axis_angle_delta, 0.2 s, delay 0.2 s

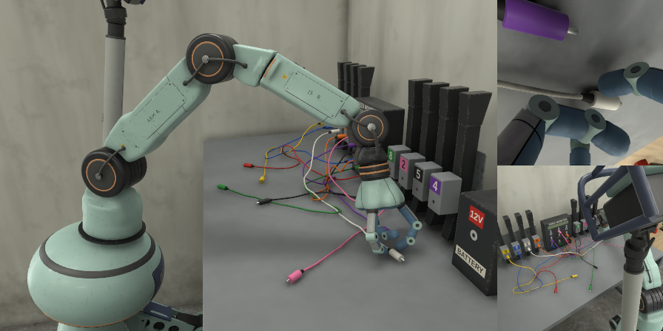R 540 -293 3, 8 -33 -94, 23 -91 34, 34, tips 0 28 103, 20 12 133, -21 12 132. Base. Camera 202 -946 447, 9 94 -33, 99 -12 -6

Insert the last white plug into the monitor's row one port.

gripper: 1.2; thumb: 0.0 0.0 0.0; index: -1.6 -1.0 -0.1; middle: 1.6 -0.9 -0.1
base: 0.0 0.0 0.0
